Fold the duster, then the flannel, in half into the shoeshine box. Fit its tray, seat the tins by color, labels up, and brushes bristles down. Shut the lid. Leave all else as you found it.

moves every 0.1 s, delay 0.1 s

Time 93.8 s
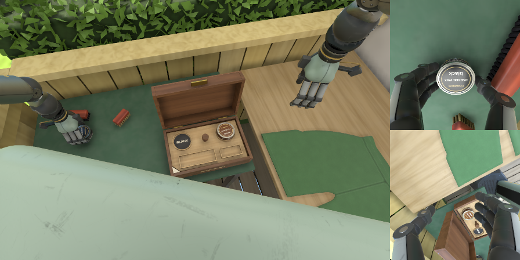C564 R586623347500600500480500402078t500451645i523547647m500547647r477547647e621527288 L373692340500600500477500597070t500546645i523462646m500458647r477462647e370560294 E512564

Li500505500r500505500
Li500505500r500505500
Li500505500r500501500
Li500505500
Lt500495500i500501500m500502500r500502500
Lt500486499i500505499m500506500r500507499
Lt500477497i500509498m500511499r500511498
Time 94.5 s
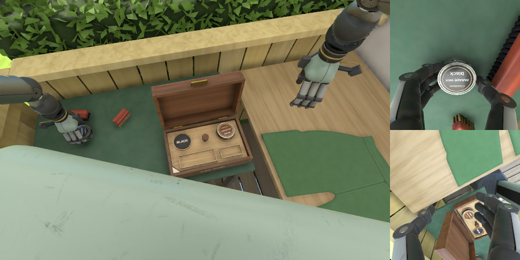C564 R586623347500600500480500402078t500451645i523547647m500547647r477547647e621527288 L373692340500600500477500597073t500549645i523468647m500458647r477466647e370560294 E512564

L500498499t500476497i500511498m500511499r500512498
L500491499t500476496i500513497m500513498r500514497
L501481499i500514497
L502468498
L506460496
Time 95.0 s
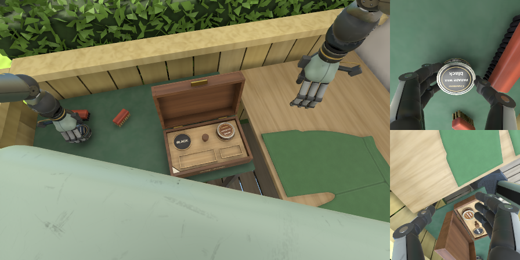C564 R586623347500600500480500402078t500451645i523547647m500547647r477547647e621527287 L373688340501600500477500597067t500545645i523468646m500461647r477467647e368558292 E512564

L521464491
L537476485
L548486483
L551493482
L552497481
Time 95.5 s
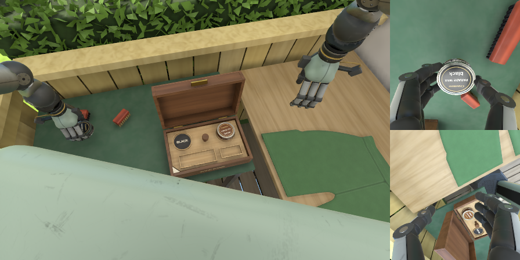C564 R586623348500600500480500402078t500451645i523547647m500547647r477547647e621527288 L387673335500600501477499597067t500545645i523468646m500461646r477467647e364553283 E512564

L551498481
L550497481e510502520
L551496481
L551496482
L552497480
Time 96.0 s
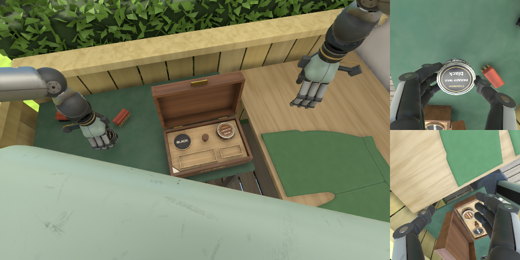C564 R586623348500600500480500402078t500451645i523547647m500547647r477547647e621527288 L415671326500600501477499597067t500545645i523468646m500461647r477467647e367554291 E512564

L551497483
L552497486
L553498491499500499500e538508542
L554498496
L554498503
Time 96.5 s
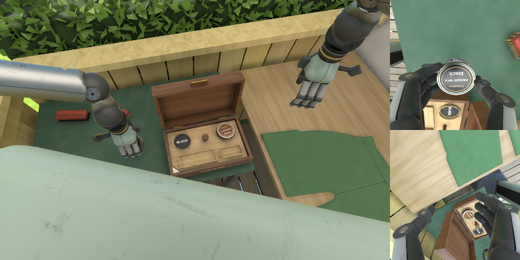C564 R586623348500600500480500402078t500451645i523547647m500547647r477547647e621527288 L443670318500600500477500597067t500545645i523468646m500461646r477467647e381559310 E512564

L553499507
L551499512
L550500515
L546503515500501498500e542505519
L539507512501501496500e530507511
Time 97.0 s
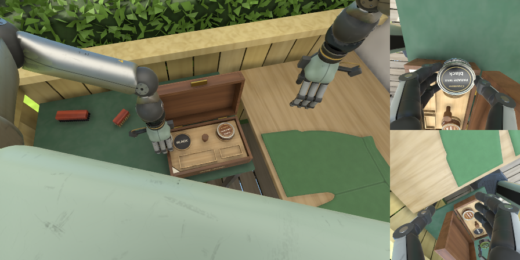C564 R586623347500600500480500402078t500451645i523547647m500547647r477547647e620527287 L469670323500600500477500597067t500545645i523468646m500461646r477467647e407564328 E512564

L529508509502500495500e519508505
L517507504501500495500
L508503502501500497500
hold
hold
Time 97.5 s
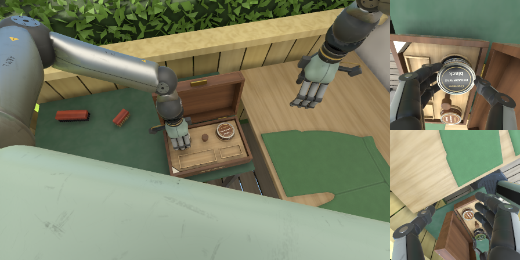C564 R586623347500600500480500402078t500451645i523547647m500547647r477547647e621527287 L486674328507600501477500597067t500545645i523468646m500461646r477467647e416567331 E512564

hold
hold
L499500499
hold
L498501499
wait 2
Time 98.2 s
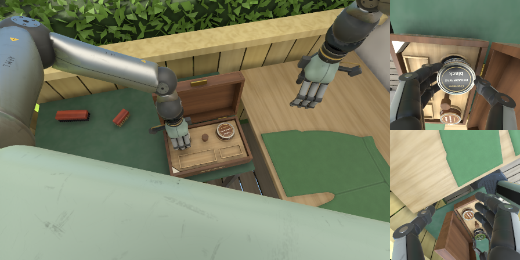C564 R586623347500600500480500402078t500451645i523547647m500547647r477547647e620527287 L485674328507600502477500597067t500545645i523468646m500461646r477467647e416567331 E512564

hold
L501503497
L502507496500500499500
L502508496
L500505498
L499502499
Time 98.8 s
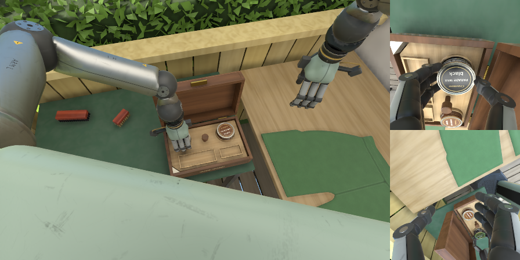C564 R586623347500600500480500402078t500451645i523547647m500547647r477547647e620527287 L486677327508600501477500597067t500545645i523468646m500461646r477467647e416569331 E512564

L498501499
L498502499500500501500
L500503499499500503500
L502503499499500505500
L503503499499500505500
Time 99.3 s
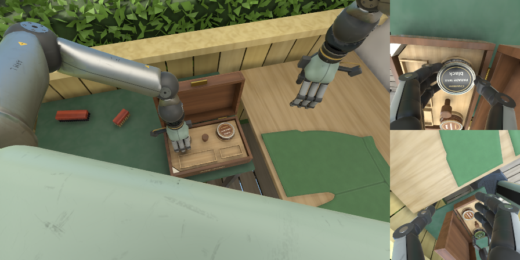C564 R586623347500600500480500402078t500451645i523547647m500547647r477547647e621527287 L486679327505600501477501597067t500545645i523468646m500461646r477467647e418570331 E512564

hold
hold
hold
Lt500482498i500510498m500509499r500511498
L500501499500499500500t500494500i500503500m500503500r500504500
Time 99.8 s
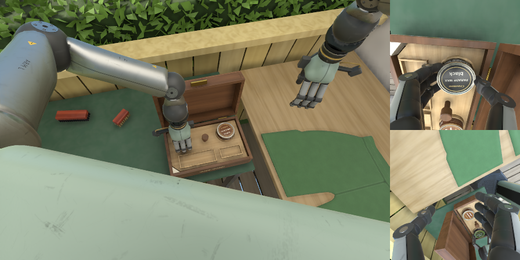C564 R586623347500600500480500402078t500451645i523547647m500547647r477547647e620527287 L486679327501600500477500597067t500545645i523468646m500461646r477467647e422570332 E512564

Lt500501500i500499500m500499500r500499500
hold
L499501499500499500500i500499500m500499500r500499500
Lt500501500i500499500m500499500r500499500
Lt500502500i500497500m500497500r500497500
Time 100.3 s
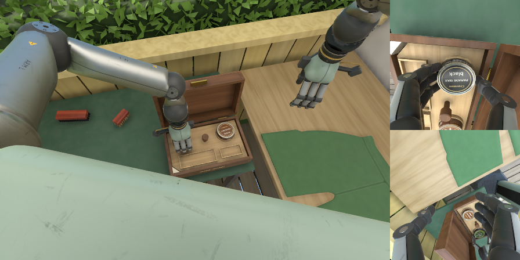C564 R586623347500600500480500402078t500451645i523547647m500547647r477547647e620527287 L486679327501600500476501597071t500547645i523467646m500459647r477465647e422570332 E512564

L500499499t500506500i500490500m500494500r500490500
L500495499t500510500i500481500m500491500r500482499
L500489499t500507500m500493500r500485499
L497477497t500503500i500491500r500492500
L492468494500500501500t500499500i500498500r500499500
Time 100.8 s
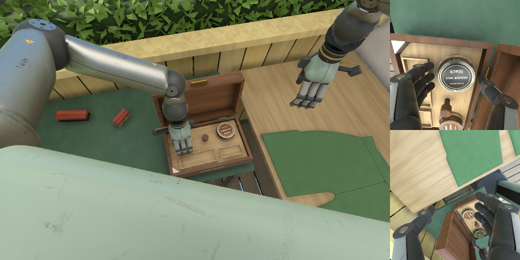C564 R586623347500600500480500402078t500451645i523547647m500547647r477547647e620527287 L486676327501600500476501597087t500555645i523450646m500451647r477450646e422569332 E512564

L476474489500496501500t500497500e478482497
L460485486500492501500t500497500i500501500r500501500
L449494485500490500500
L447498486500489500500
L447501491500488500500t500499500
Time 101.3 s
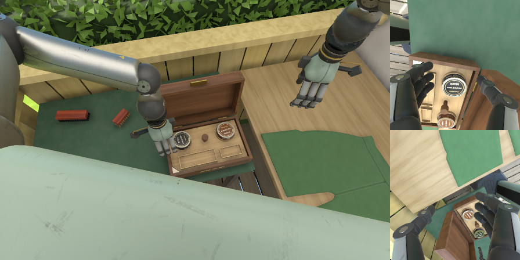C564 R586623347500600500480500402078t500451645i523547647m500547647r477547647e620527287 L468666321500600500464500593085t500553645i523450646m500450647r477450646e406562328 E512564

L448502499500487500500
L451504511500485500500e460489469
L454505522500484501500e469489474
L460506531500484500500
L464507537500485500500
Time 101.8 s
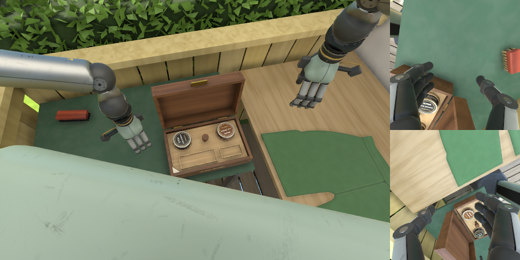C564 R586623348500600500480500402078t500451645i523547647m500547647r477547647e621527288 L442668326500600500441500580084t500552645i523450646m500450647r477450646e382558311 E512564

L467507540500485500500
L468507541500485500500
L469508540500485501500
L469509540501485501500
L472510538501488500500
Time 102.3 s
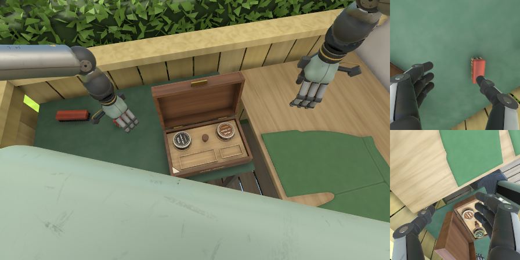C564 R586623347500600500480500402078t500451645i523547647m500547647r477547647e621527288 L423673348500600499420500560084t500552645i523450646m500450647r477450646e379558307 E512564

L475512533500491500500
L482512523500495500500e511504511
L490510514501498500500
L495504506
hold
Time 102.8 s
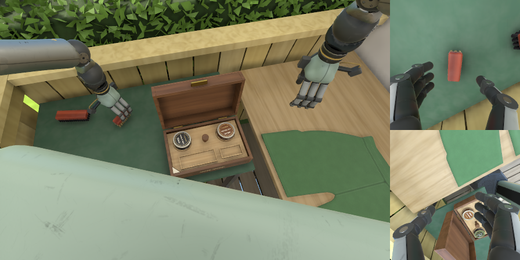C564 R586623347500600500480500402078t500451645i523547647m500547647r477547647e621527287 L413679362501600500414501550084t500552645i523450646m500450647r477450646e383560312 E512564

hold
hold
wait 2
L501499499
L502499499
hold
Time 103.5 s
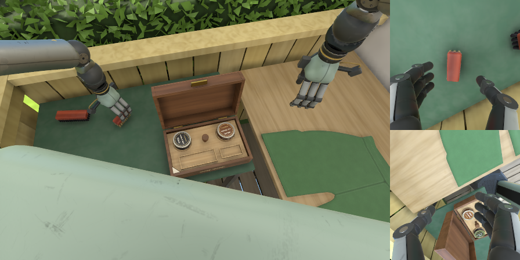C564 R586623347500600500480500402078t500451645i523547647m500547647r477547647e621527287 L413679362500600500414500550084t500552645i523450646m500450647r477450646e383560312 E512564

hold
hold
L499504497t500496500i500504500m500503500r500504500
L499510495t500493500i500507500m500507500r500507500
L499517495t500490500i500510500m500510500r500510500
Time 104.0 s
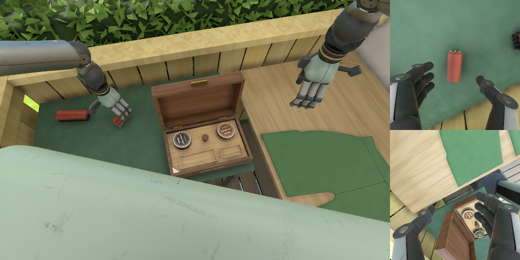C564 R586623347500600500480500402078t500451645i523547647m500547647r477547647e621527287 L413680361500600500414500550082t500551645i523451646m500451647r477451646e383561312 E512564

L500521496t500490500i500511500m500512500r500511500
L500518497t500492500i500512500m500512500r500512500
L500512499t500494500i500510500m500510500r500510500
L500505499t500493500i500505500m500505500r500505500
Lt500496500i500504500m500503500r500504500
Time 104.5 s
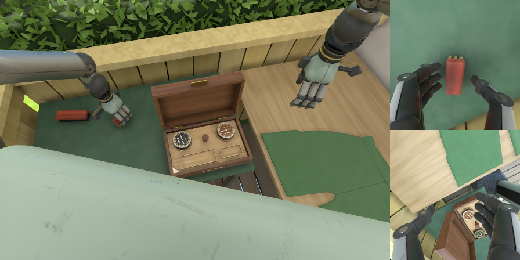C564 R586623347500600500480500402078t500451645i523547647m500547647r477547647e621527287 L413689360500600500414500550056t500540645i523466646m500467647r477467646e386565313 E512564

L501500499t500495500i500502500m500502500r500502500
Lt500495500
Li500502500m500503500r500502500
L500499499t500498500i500503500m500503500r500503500
Lt500496500i500505500m500505500r500505500
Lt500495500i500505500m500505500r500505500
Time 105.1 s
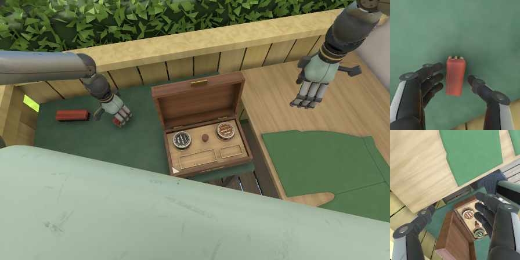C564 R586623347500600500480500402078t500451645i523547647m500547647r477547647e621527287 L413689360500600500414500550046t500534645i523469647m500470647r477469647e386566313 E512564

Li500505500m500505500r500505500
Lt500495500i500505500m500505500r500505500
Lt500495500i500505500m500505500r500505500
Lt500495500i500505500m500505500r500505500
Lt500495500i500505500m500505500r500505500
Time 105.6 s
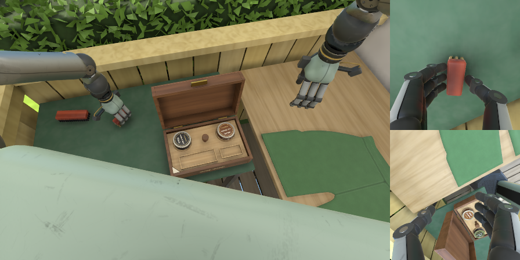C564 R586623347500600500480500402078t500451645i523547647m500547647r477547647e621527287 L413689360500600500414500550035t500529645i523476647m500476647r477476647e386566313 E512564

Lt500498500i500501500m500501500r500501500
Lt500490497i500504499m500505499r500504499
Lt500481493i500508497m500509497r500508497
L500498499t500477491i500511496m500511496r500511496
L500491499t500479492m500511496
L501481499t500479492i500512496m500512496r500512496
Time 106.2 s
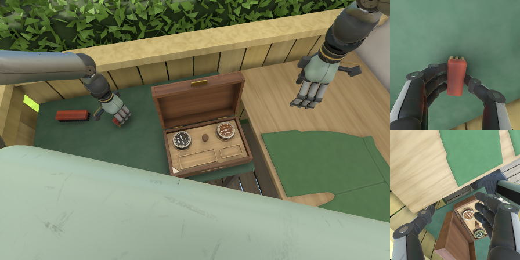C564 R586623347500600500480500402078t500451645i523547647m500547647r477547647e621527287 L413689360500600500414500550029t500525645i523479647m500479647r477479647e386566313 E512564

L502467497
L505457492499502499500
L514462480499507499500
L524473466500513500500e488487489
L530483458500516500500e493492493
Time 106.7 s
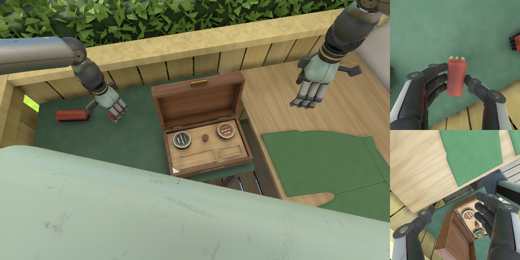C564 R586623347500600500480500402078t500451645i523547647m500547647r477547647e621527287 L416673356501600500416501554028t500525644i523479646m500479647r477479646e379558308 E512564

L532489455499517500500e496495496
L533493454499518500500
L533493455500517500500
L535493457500516500500
L538493460500516500500
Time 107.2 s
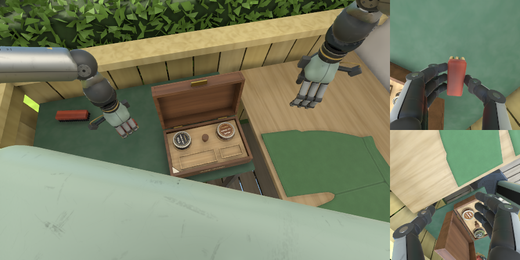C564 R586623347500600500480500402078t500451645i523547647m500547647r477547647e621527288 L433666333501600499437501578028t500525644i523479646m500479647r477479646e377556305 E512564

L544495465499515500500e526505527
L548496472499513500500e536506534
L553497480500510500500e545508538
L555498486499507500500
L556499492499505500500
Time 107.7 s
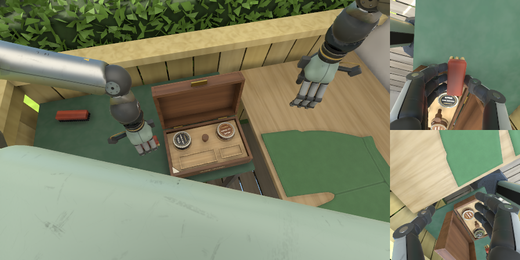C564 R586623348500600500480500402078t500451645i523547647m500547647r477547647e621527288 L458664317500600499459501591028t500525644i523479646m500479647r477479646e392559320 E512564

L556499496500505499500
L555499498500504499500
L555499498500504500500e560504518
L556499497500504500500e565496515
L557499497500504499500e563490511
